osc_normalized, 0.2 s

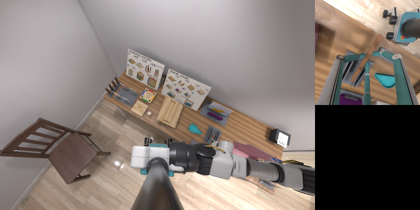R 117 -459 49, 6 3 -100, 46 88 5, 25, tips 0 -12 201, 19 10 199, -20 10 200. Base. Camera 26 -9 1235, 36 3 -93, 6 -100 -1

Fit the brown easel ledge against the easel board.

[0.167, 0.177, 0.087, 0.163, -0.073, 0.069, 0.88, 0.000, 0.000, 0.000, 0.000, 0.000, 0.000, 0.000, 0.000, 0.000, 0.000, 0.000, 0.000]
